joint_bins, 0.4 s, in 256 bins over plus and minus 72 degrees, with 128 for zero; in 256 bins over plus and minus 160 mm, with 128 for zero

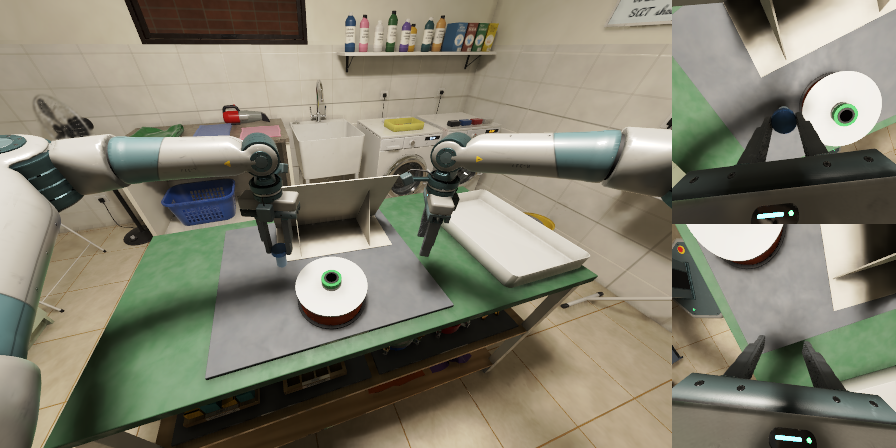R joints 108 35 -111 95 -76 79 -26, 640 -199 160, 0 0 -100, 99 -13 0, 70. L joints 103 41 -99 109 -81 86 -112, 572 198 168, 0 1 -100, 1 -100 -1, 44. Torso joints 699. Base. Camera 143 8 597, 79 7 -61, 9 -100 0

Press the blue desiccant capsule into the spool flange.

128 128 128 128 128 128 128 140 128 109 132 128 131 127 147 68 128 128 128 128
